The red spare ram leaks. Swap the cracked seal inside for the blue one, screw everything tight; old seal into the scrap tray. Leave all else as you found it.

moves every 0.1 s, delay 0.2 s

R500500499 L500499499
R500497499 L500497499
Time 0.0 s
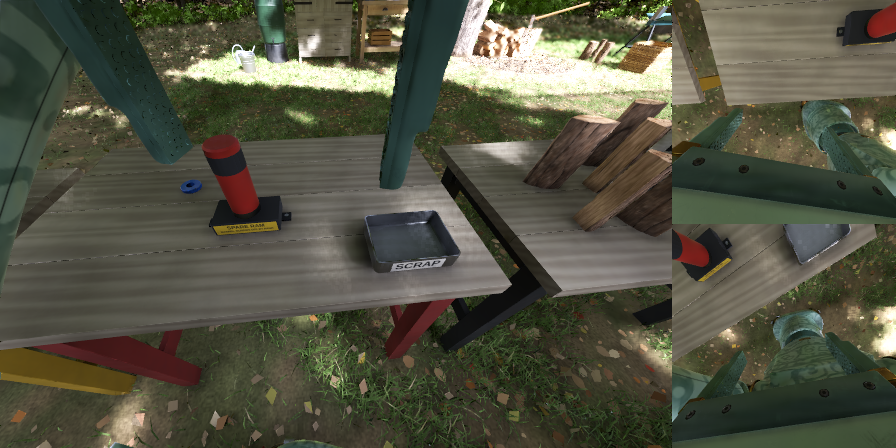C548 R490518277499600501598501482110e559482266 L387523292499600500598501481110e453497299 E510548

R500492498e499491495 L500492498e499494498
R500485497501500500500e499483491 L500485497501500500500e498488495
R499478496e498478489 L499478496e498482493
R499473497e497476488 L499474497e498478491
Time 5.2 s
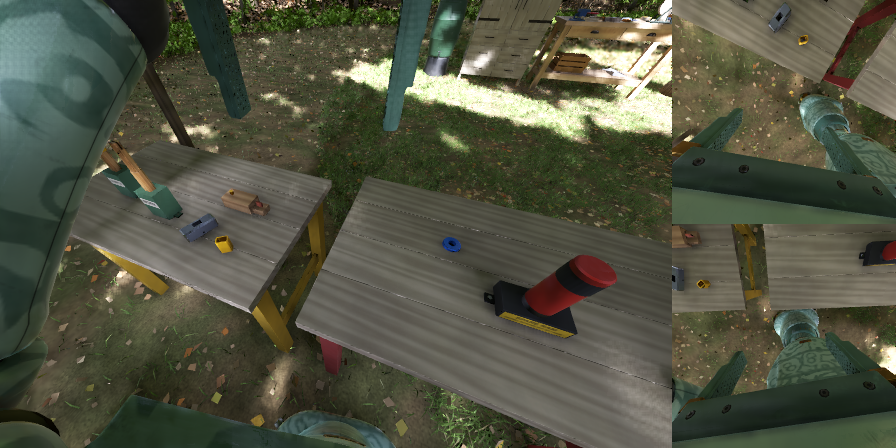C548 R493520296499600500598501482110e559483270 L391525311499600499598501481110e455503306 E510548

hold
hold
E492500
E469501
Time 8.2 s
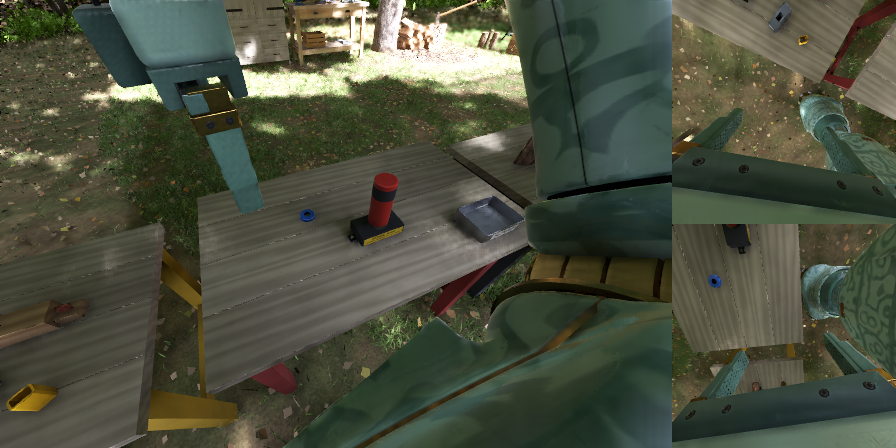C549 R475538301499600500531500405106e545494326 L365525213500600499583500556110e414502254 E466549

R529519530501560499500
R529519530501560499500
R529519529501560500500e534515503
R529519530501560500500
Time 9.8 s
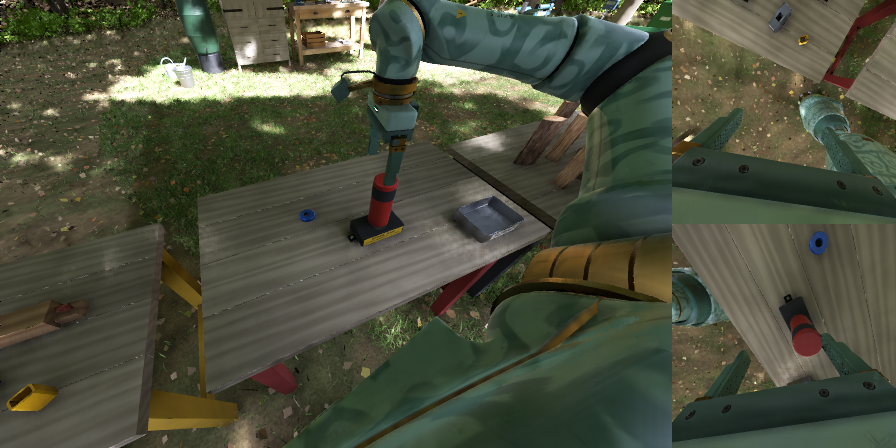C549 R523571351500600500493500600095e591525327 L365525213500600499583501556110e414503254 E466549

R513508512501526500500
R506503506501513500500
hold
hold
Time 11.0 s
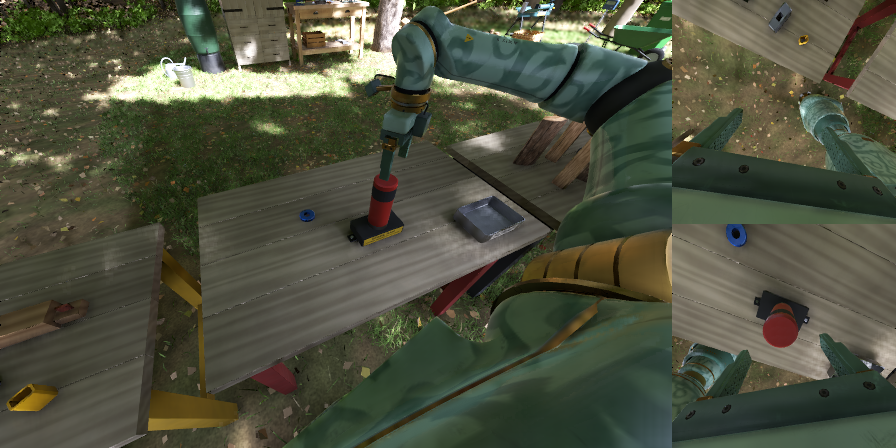C549 R532577360500600500554500584096e595530325 L365525213500600499583501556110e414503254 E466549

R498506500500501500500
R495515500500502499496
R493525501500503499500
R493532501500503500491
R496534501
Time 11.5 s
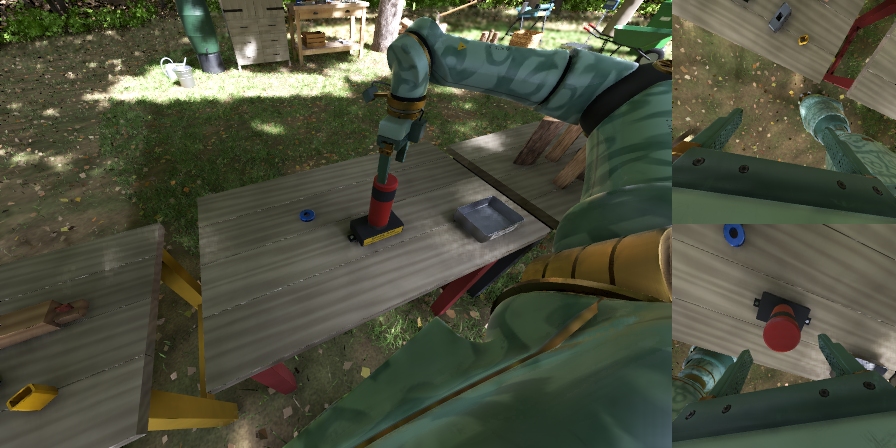C549 R530581360501600500556500583092e594531326 L365525213500600499583501556110e414503254 E466549

R499532500500499501495e500506501
R501526500501498500500
R500519499501498500500
R500510499
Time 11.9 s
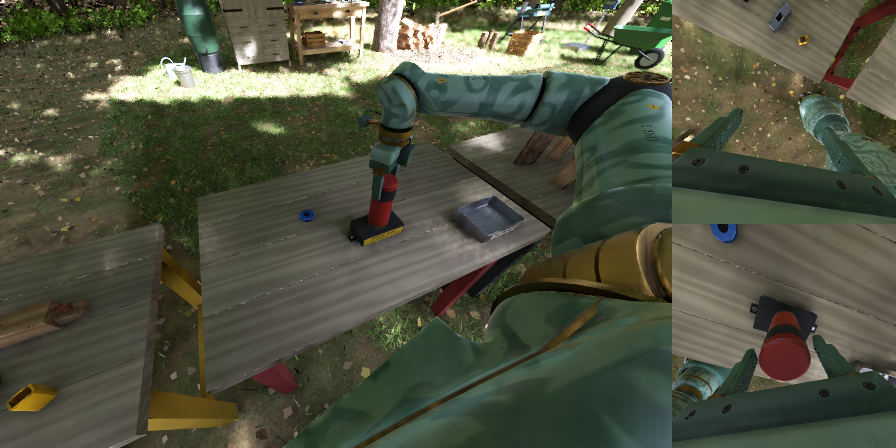C549 R529596360500600500556500583078e593534327 L365525213500600499583501556110e414502254 E466549

hold
hold
R500499499500500500468
hold
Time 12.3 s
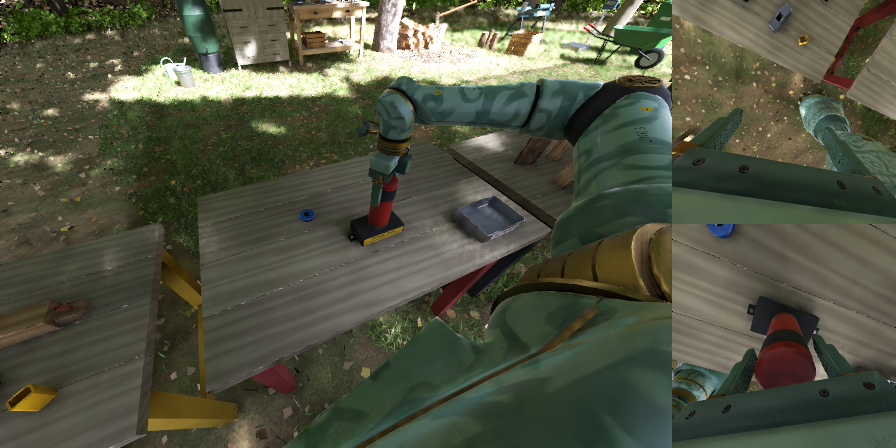C549 R529599360500600500555500583078e593535327 L365525213500600499583501556110e414502254 E466549

hold
R500500499
hold
hold
hold
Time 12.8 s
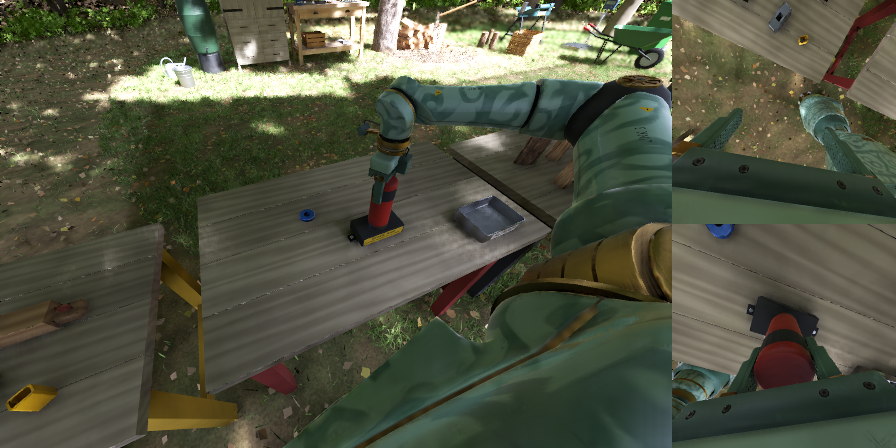C549 R529599360500600500555499583059e593535327 L365525213500600499583501556110e414502254 E466549

R500500499499476500500
R500500499499451500500
R500500499499439501500
R500500499499439501500
R500500499499440500500e498495501
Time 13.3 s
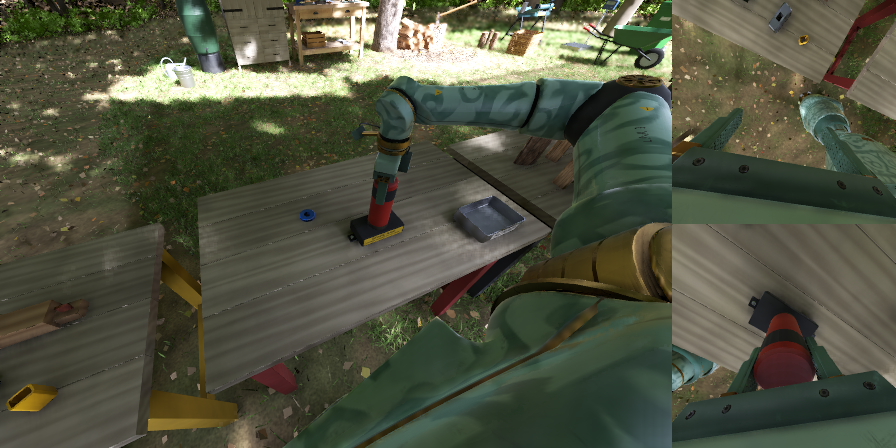C549 R529599360501600500525499597059e593535327 L365525213500600499583501556110e414502254 E466549

R500500500499440500500
R500500500499440500500
R500500500499440500500
R500500500499440500500
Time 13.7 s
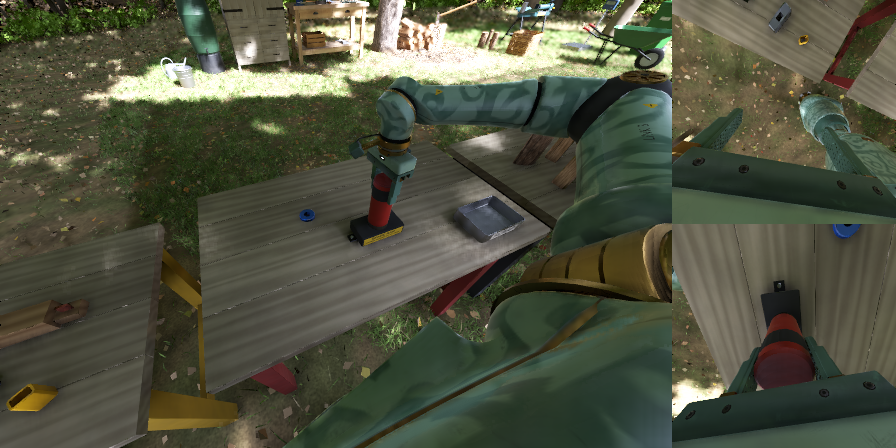C549 R529599360500600501433499574059e593533327 L365525213500600499583501556110e414502254 E466549

R500500500499440499500e497493502
R499500501500440499500
R499500501500440499500
R499500501500439500500
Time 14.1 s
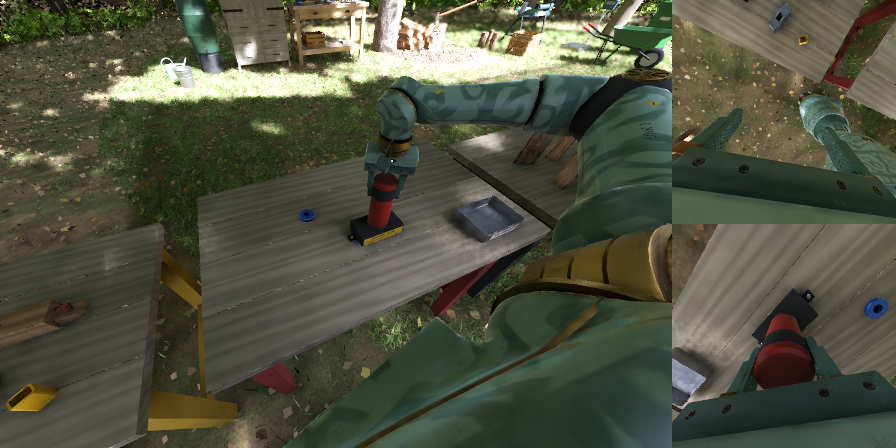C549 R529599360500600500400500507059e593532327 L365525213500600499583501556110e414502254 E466549

R499500501500439500500
R498500501500439500500e498494502
R498500500500440500500
R498500500500440500500
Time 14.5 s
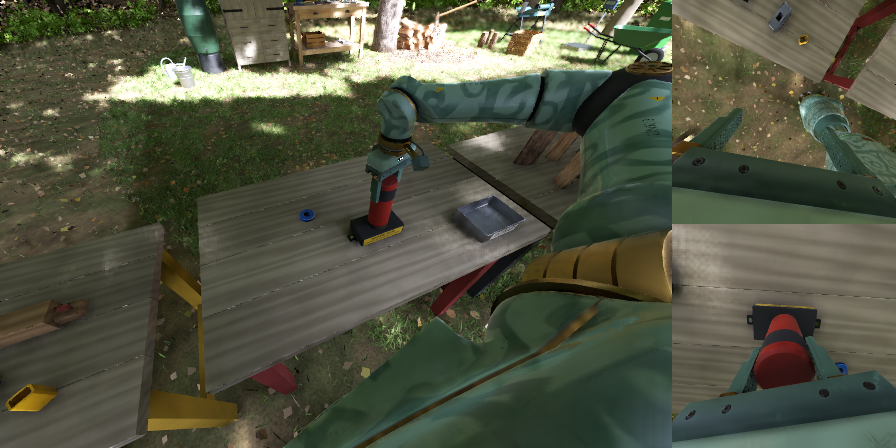C549 R529599360500600500431500428059e592531327 L365524213500600499583501556110e414502254 E466549

R498500500500440500500
R498500500500439500500
R497500499500439500500
R497500499500440500500
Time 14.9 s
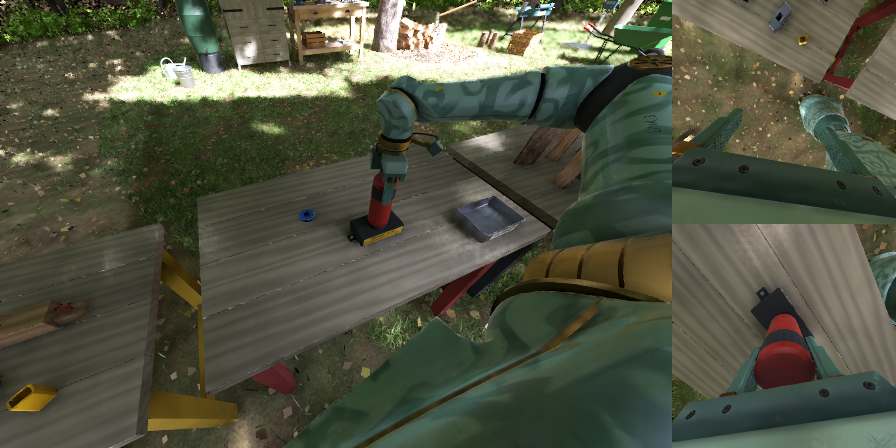C549 R529599360500600500522500402059e592529327 L365525213500600499583501556110e414503254 E466549

R498500499500440500500e499503502
R498500499500439500500
R498500498500439500500
R498500498500440500500
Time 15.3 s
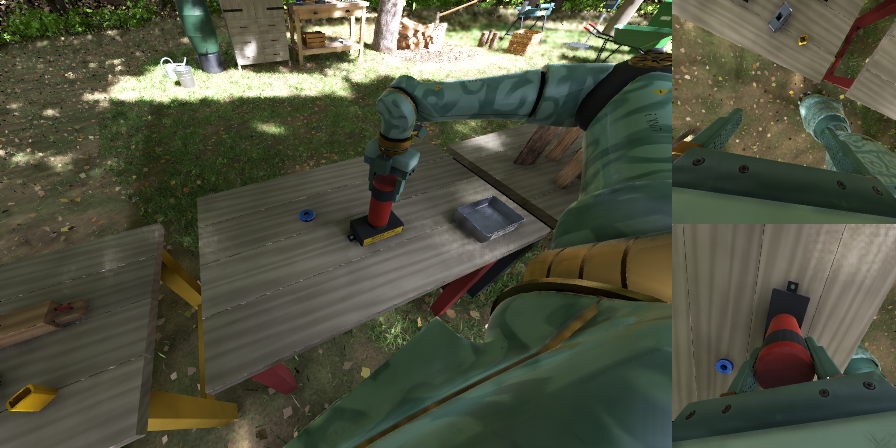C549 R529598360500600500584500445059e592529327 L365524213500600499583501556110e414502254 E466549

R498500498500444500500
R498500498500464500500
R499500498500486500500
hold
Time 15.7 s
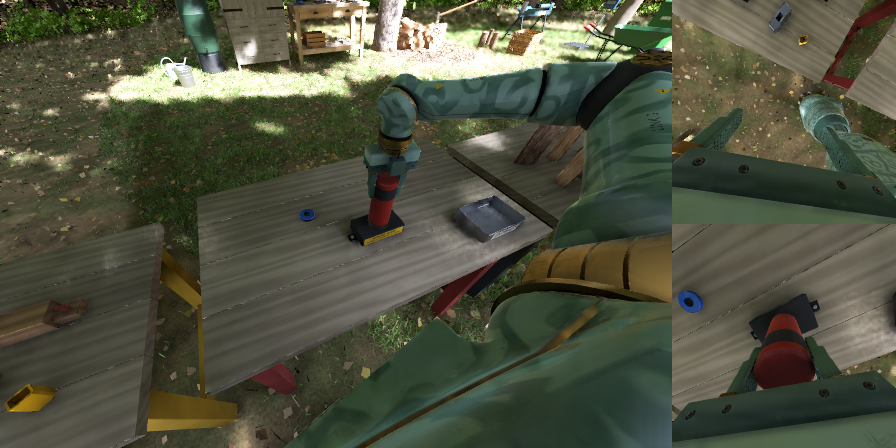C549 R529598360500600500594500534059e592529327 L365524212500600499583501556110e414502254 E466549

hold
R499500498500500500513
hold
hold
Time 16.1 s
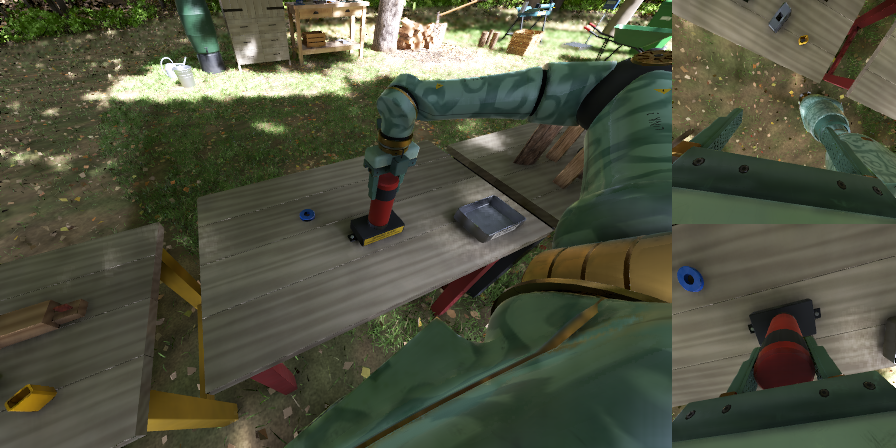C549 R529598360500600500592500539059e592529327 L365524212500600499583501556110e414502253 E466549

hold
R500500500500504500500
R500500500500523500500
R500500500500544500500
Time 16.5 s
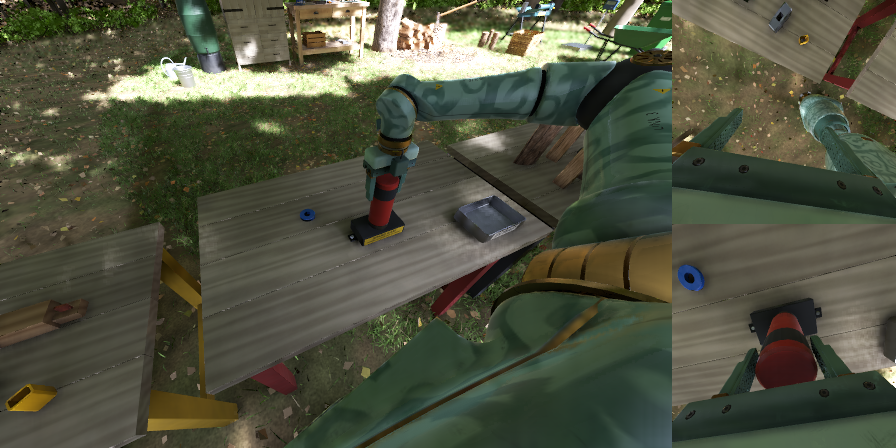C549 R529598360500600500592500539072e592529327 L365524212500600499583501556110e414502254 E466549

R501499500500554500500
R501499500500556500500e500501500
R500500499500556500500
R500500499500556500500
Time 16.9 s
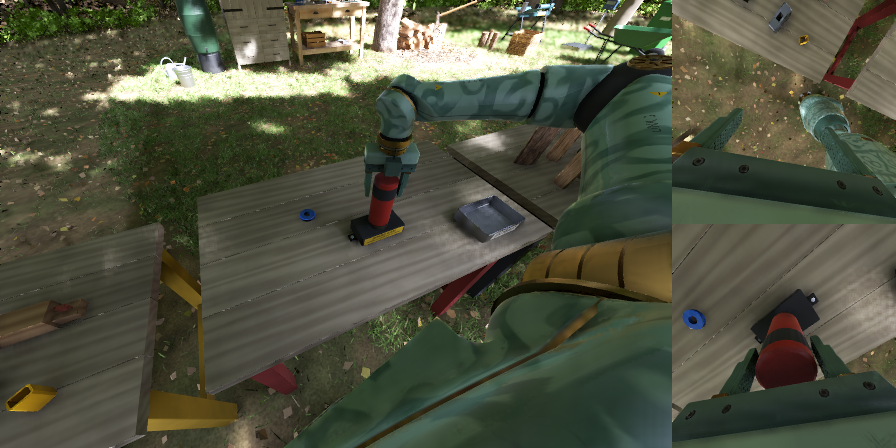C549 R529598360500600500599500488072e592530327 L365524212500600499583501556110e414502254 E466549

R501500499500557500500
R500499500501557499500
R500499500501556499500
R500499500500556500500e500501500
